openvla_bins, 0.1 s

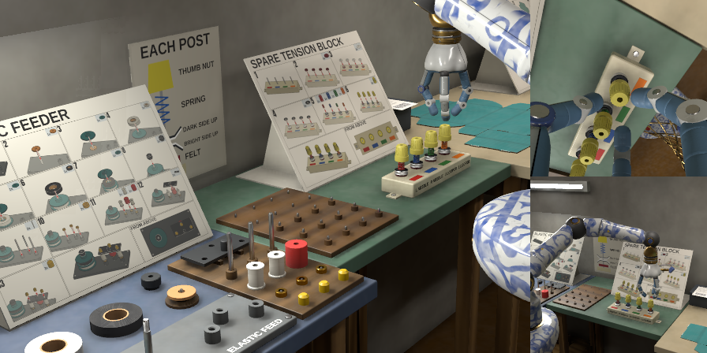R 384 -140 1761, 5 94 32, 70 20 -68, 35, tips 0 -26 146, 25 8 146, -20 16 146. Base. Camera 582, -4 -95 -32

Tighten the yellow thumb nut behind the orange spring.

129 118 120 128 128 128 121 128 123 128 131 131 128 124 130 128 128 128 128
